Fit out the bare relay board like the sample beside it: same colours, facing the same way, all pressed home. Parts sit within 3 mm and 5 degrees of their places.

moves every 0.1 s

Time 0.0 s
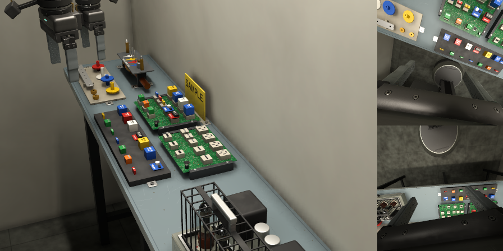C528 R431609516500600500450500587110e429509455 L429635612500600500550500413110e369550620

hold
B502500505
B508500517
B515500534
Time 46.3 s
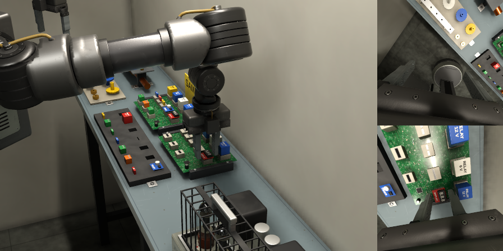C528 R508680544500600500593500536037e514582491 L391634653500600500580500439110e333550637

R499499499
R499493500
R498486500
R492481499
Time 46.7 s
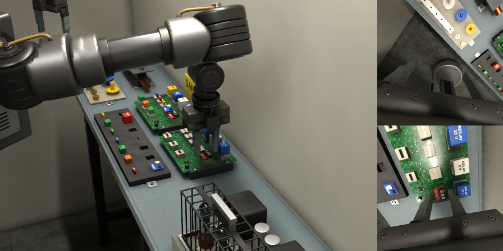C528 R507677544500600500593500536037e514580491 L392635653500600500580500439110e333550637

R482480497500500500505
R467487495e498488501
R455495493
R448501493
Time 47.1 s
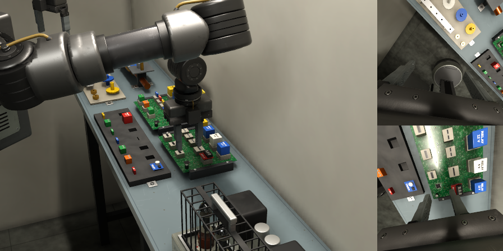C528 R494673543500600501593499536042e513576491 L391635653500600500580500439110e333550637

R448503493
R453509493
R461515494
R475518497
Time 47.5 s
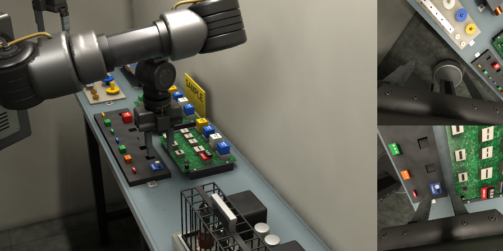C528 R477677541500600500593499536042e512579499 L391635653500600500580500439110e333550637

R489516498
R497511499
hold
hold
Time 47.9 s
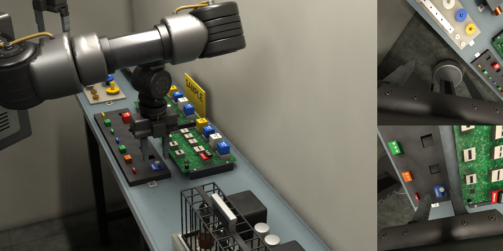C528 R475680540500600500593500536042e512582501 L392635653500600500580500439110e333550637

hold
R500505501
R500510501
R500513500
R501512500
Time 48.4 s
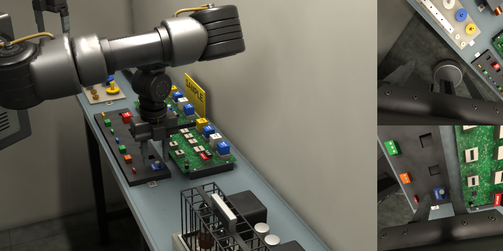C528 R475683541500600500593500536042e512584502 L391635653500600500580500439110e333550637

R500509499
R500505500
hold
hold
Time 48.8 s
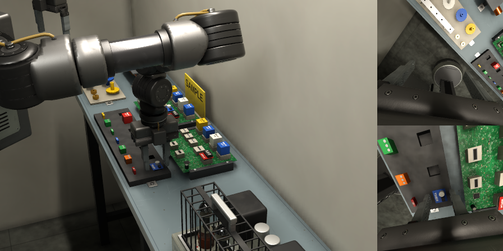C528 R476686541500600500593500536042e512586502 L391635653500600500580500439110e333550637

hold
R500500500500500500460
R500500500500500500460
R500500500500500500460
R500500499500500500463
hold
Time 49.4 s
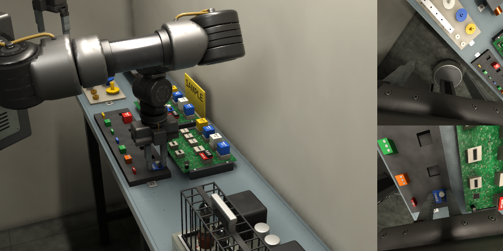C528 R476686541500600500593500536027e512586502 L391635653500600500580500439110e333550637

hold
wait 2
R500493500
R500484501
R504471503e499476495
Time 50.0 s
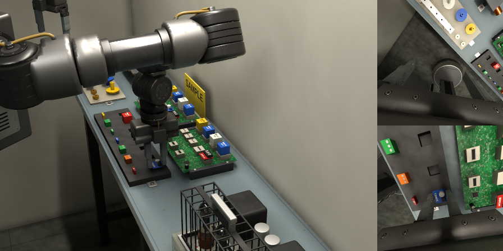C528 R476683541500600500593500536027e512585502 L392635653500600500580500439110e333550637

R511465506e499471491
R524470513e499476490
R536483521
R546494526
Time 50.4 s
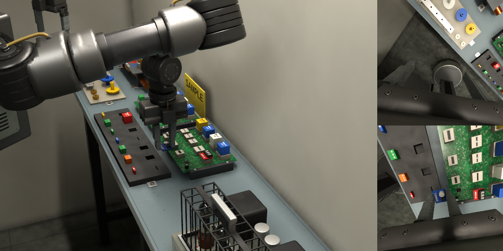C528 R483673545500600500593500536027e512576498 L391634653500600500580500439110e333550637

R549499528
R545504525
R536508520
R522513512
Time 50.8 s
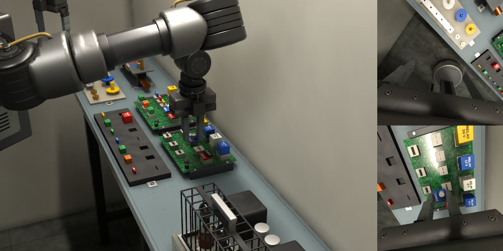C528 R501674554499600500593501536027e511578500 L392635653500600500580500439110e333550637

R510516506
R502512501
hold
hold
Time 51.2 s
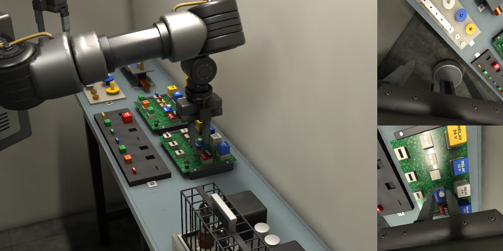C528 R503678556500600500593500536027e511581502 L392635653500600500580500439110e333550637

hold
hold
R500502501
R499503501
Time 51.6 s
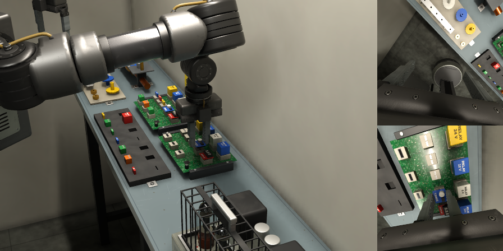C528 R503678556500600500593500536027e511581502 L391635653500600500580500439110e333550637

R499505500
R499505500
R499508500
R499511500
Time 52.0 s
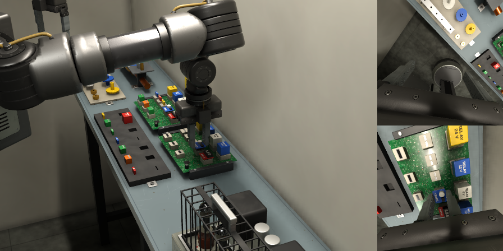C528 R503680556501600501593499536027e511582502 L391634653500600500580500439110e333550637

R499515499
R500518499e499508505
R500519499
R499514499
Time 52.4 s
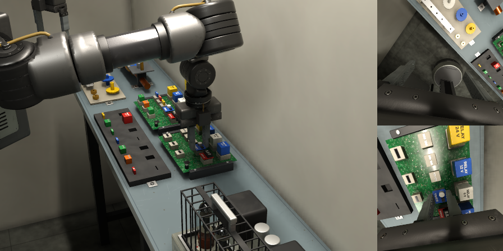C528 R503681556501600501593499536027e511582503 L391634653500600500580500439110e333550637

R499509499
R499504499
R499500499
R499498499
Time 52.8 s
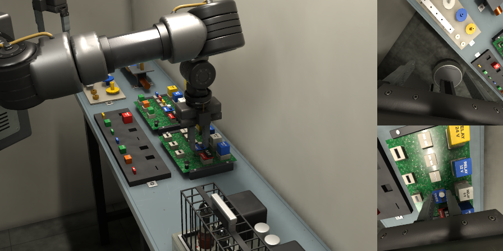C528 R503681556501600501593499536027e511582503 L392635653500600500580500439110e333550637

R499497499
hold
hold
R499497500499500500510
hold
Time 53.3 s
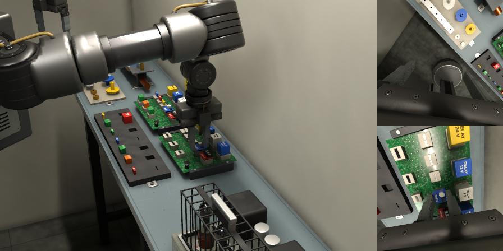C528 R503681556500600500593500536027e511582503 L392634653500600500580500439110e333550637

hold
hold
hold
hold
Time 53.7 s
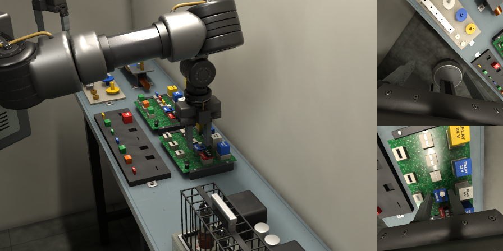C528 R503680556500600500593500536037e511581503 L391634653500600500580500439110e333550637

R500496500
R500487500
R493480505
R482479513
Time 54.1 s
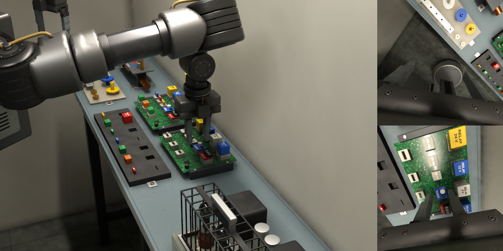C528 R502675557500600500593500536037e511579503 L392634653500600500580500439110e333550637

R469485523500500500486
R458493531
R452499536
R449501538e475501548
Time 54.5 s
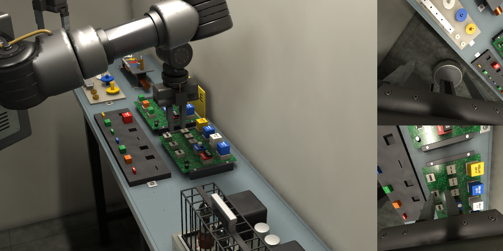C528 R486672569500600500593500536023e506577515 L391635653500600500580500439110e333550637

R449501538e472500547
R448501537e469501546
R449501537
R450500537
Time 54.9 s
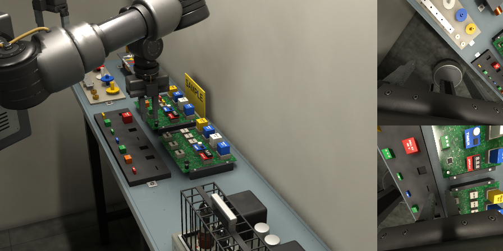C528 R467673584500600500593500536023e494578533 L391634653500600500580500439110e333550637

R450501538
R450501538
R449501538
R449500538
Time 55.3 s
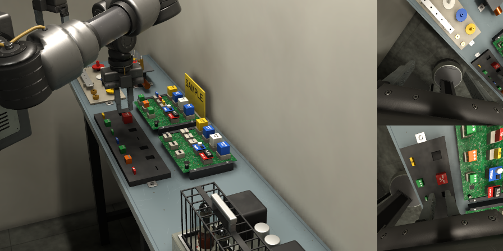C528 R448673599500600500593500536023e479580549 L391635653500600500580500439110e333550637

R451503536
R455507533
R465513525
R480518515
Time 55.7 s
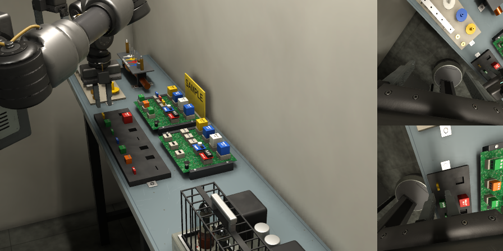C528 R432677611500600499593500536023e460584561 L391635653500600500580500439110e333550637

R493517506
R499510501
hold
hold
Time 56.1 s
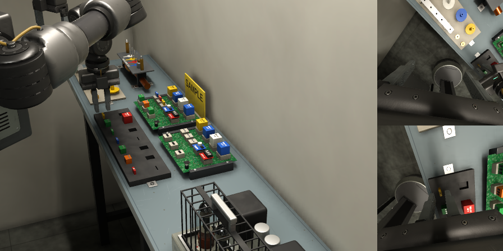C528 R431680612500600500593500536023e458587562 L392635653500600500580500439110e333550637

hold
R500504500
R501509500
R501512500
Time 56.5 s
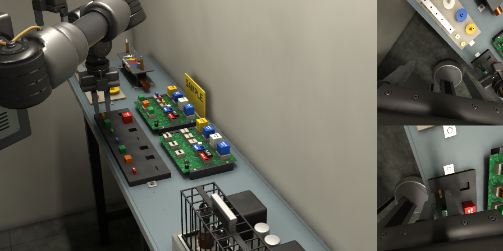C528 R431682612500600500593500536023e458588562 L391635653500600500580500439110e333550637

R500511500
R500509500
R500505500
R500502500
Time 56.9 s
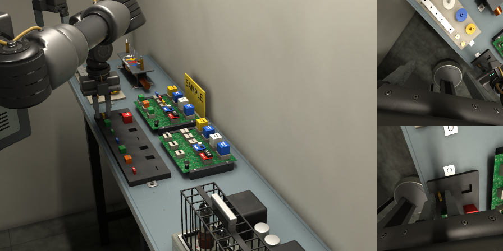C528 R431685612500600500593500536023e457591563 L391635653500600500580500439110e333550637

hold
R500500499500500500477
R500500500
R500500500
hold
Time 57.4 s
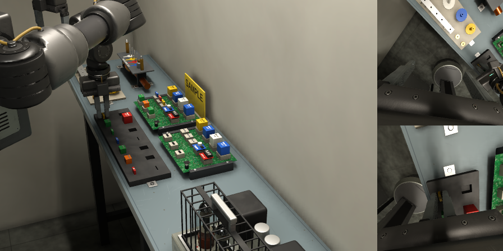C528 R431686612500600500593500536006e457591563 L391635653500600500580500439110e333550637

hold
hold
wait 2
R500492500
R501482499
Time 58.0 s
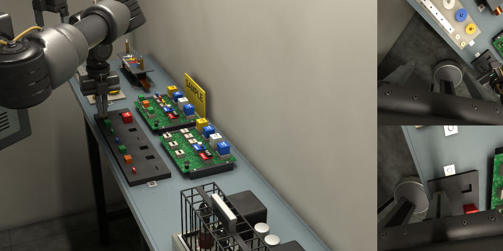C528 R431684612500600500593500536004e457591563 L391635653500600500580500439110e333550637

R506469496
R513464491
R527471482
R540484473e542482476
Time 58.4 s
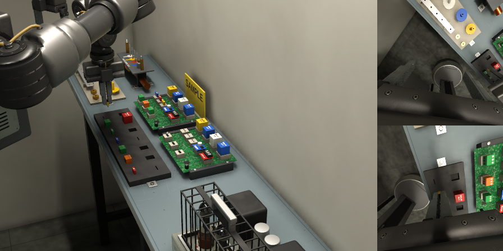C528 R438672607501600500593499536004e464582559 L391635653500600500580500439110e333550637

R549495468e549489470
R552499467e547492468
R551501467
R551500467
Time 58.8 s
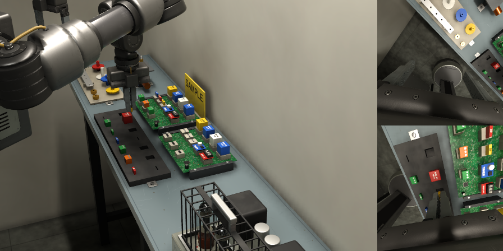C528 R457672594500600500593500536004e481579547 L392635653500600500580500439110e333550637

R550500467
R551500467
R551500467
R551500467
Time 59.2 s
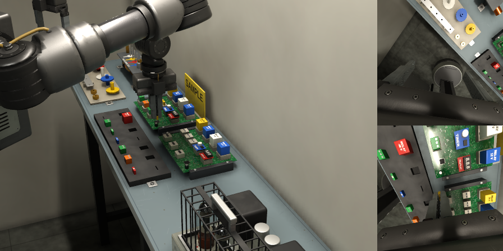C528 R476672581500600500593500536004e495578532 L392635653500600500580500439110e333550637

R551500467
R549500468e524497461
R546503470e520497464
R538507475
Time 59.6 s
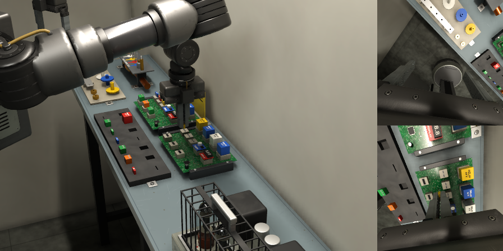C528 R494673569500600500593500536004e505577516 L391635653500600500580500439110e333550637

R524513484
R511516493
R502513498
R500506500
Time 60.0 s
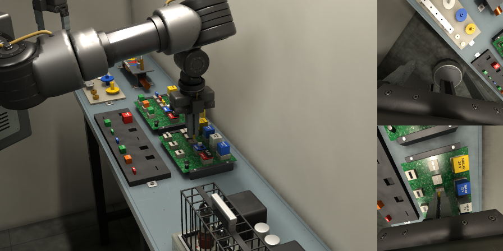C528 R499678566500600500593500536004e507580512 L392635653500600500580500439110e333550637

hold
hold
R500501500
R501503500
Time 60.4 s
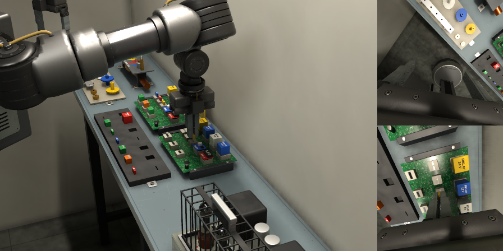C528 R499678566500600500593500536004e507580512 L391634653500600500580500439110e333550637

R500504501
R500505500
R500507500
R500509500
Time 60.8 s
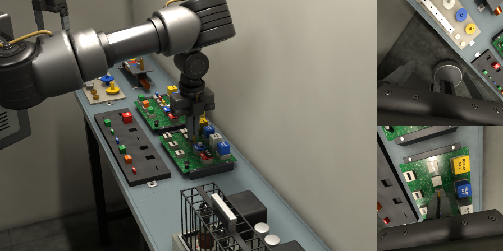C528 R499679566500600500593500536004e507581513 L391634653500600500580500439110e333550637

R500512499
R500515499
R500518499
R500521500
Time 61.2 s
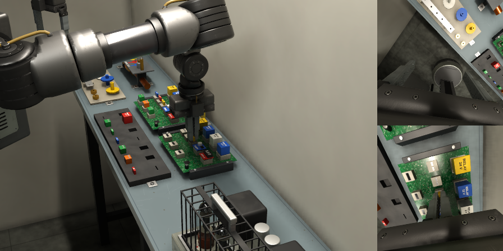C528 R499680566501600500593499536004e507582513 L391634653500600500580500439110e333550637

R500520500
R500517500
R500512500
R500506500
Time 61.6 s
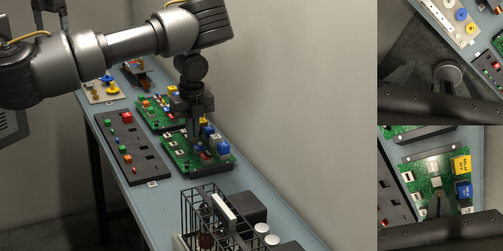C528 R499681566501600500593499536004e507582513 L391634652500600500580500439110e333550637

R500502500
R500499500
R500498500
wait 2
R500498500500500500512
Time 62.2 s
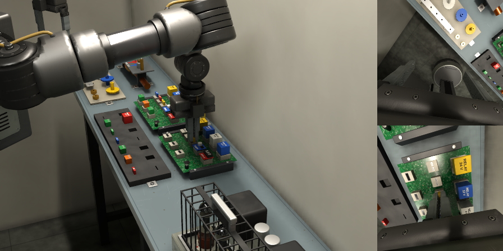C528 R499681566500600500593500537004e507582513 L391634653500600500580500439110e333550637

hold
hold
hold
hold
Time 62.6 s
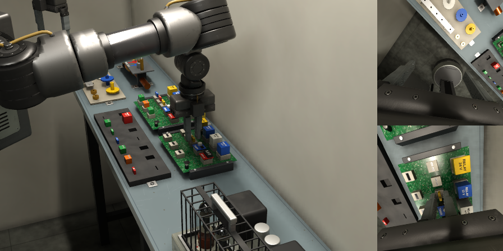C528 R499680566500600500593500537016e507582513 L391634653500600500580500439110e333550637

hold
R500496500
R499488500
R494482496
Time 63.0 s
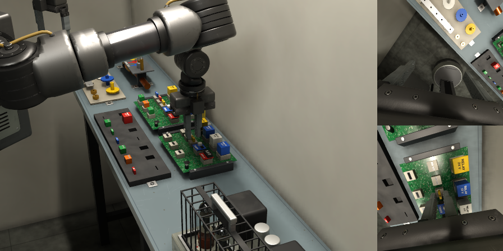C528 R499677566500600500593500536016e507581513 L392635653500600500580500439110e333550637

R486480488
R476485478500500500507
R465492470e506492483
R458499464e505496486
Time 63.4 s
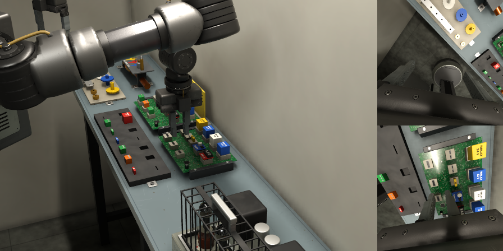C528 R489673557500600500593500536023e509577507 L391635653500600500580500439110e333550637

R456501462e503499491
R456502462e502501495
R455503462e500502501
R458505464e498504506
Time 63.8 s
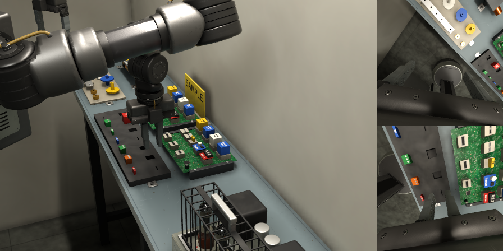C528 R471673543500600500593500536023e510576505 L391635653500600500580500439110e333550637

R461510467e498508511
R472515475e497513513
R483518486
R493516494
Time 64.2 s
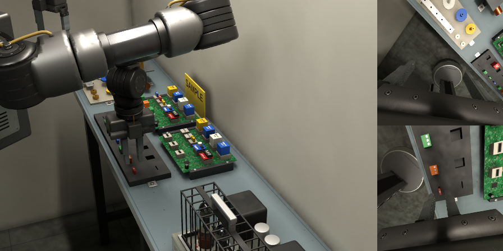C528 R461679535500600500593500536023e509581510 L391634653500600500580500439110e333550637

R499509499
hold
R500500500
hold
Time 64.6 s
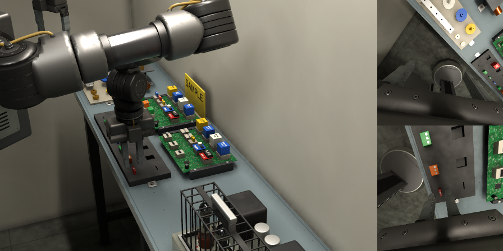C528 R461680535500600500593500536023e509583510 L391635653500600500580500439110e333550637

R500501500
R500505500
R500509500
R500511499
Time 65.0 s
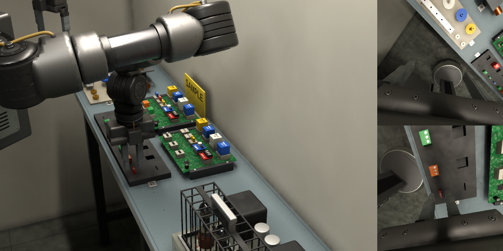C528 R461683535500600500593500537023e509584510 L391635653500600500580500439110e333550637

R500511500
R500509500
R500505500
R500502500
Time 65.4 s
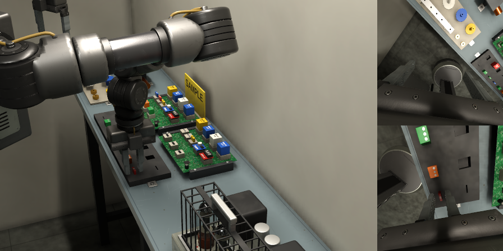C528 R461686535500600500593500537023e509588511 L391635653500600500580500439110e333550637

hold
R500500500500500500477
hold
R500500500
hold
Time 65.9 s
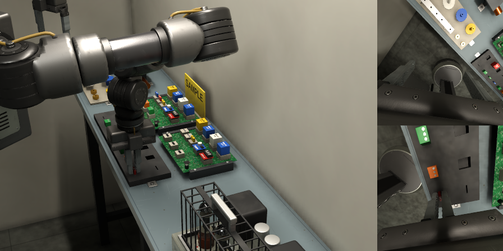C528 R462686535500600500593500537005e509588511 L391635653500600500580500439110e333550637

hold
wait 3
R500493499
R500484500
R503472503
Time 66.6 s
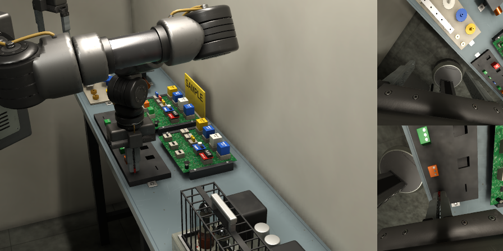C528 R462683535500600500593500537004e509586510 L392635653500600500580500439110e333550637

R507465509
R517471520e501472490
R526482531e500482493
R533494538e499494499
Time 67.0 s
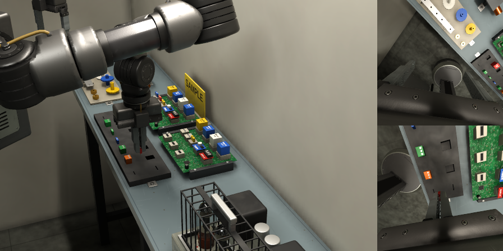C528 R467673542500600500593500536004e509576507 L391634653500600500580500439110e333550637

R536498542e498499504
R537500542e497500508
R537500542e495500512
R537500542
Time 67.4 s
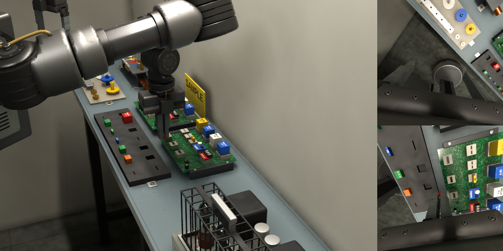C528 R482672557499600499593501536004e508576510 L392635653500600500580500439110e333550637

R536500542
R532504537
R526509530
R516514518
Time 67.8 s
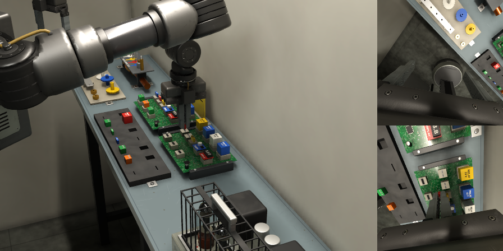C528 R494673572499600499593501537004e505578517 L391635653500600500580500439110e333550637

R506516507
R501511501
hold
hold
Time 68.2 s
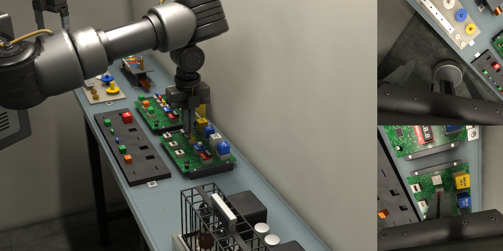C528 R496678573500600500593500537004e504581519 L391635653500600500580500439110e333550637

hold
R499501500
R499503500
R500504500
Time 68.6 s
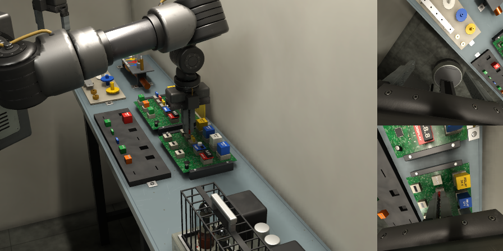C528 R496679573500600500593500537004e504581519 L391635653500600500580500439110e333550637

R500505500
R500507500
R500509499
R500512499
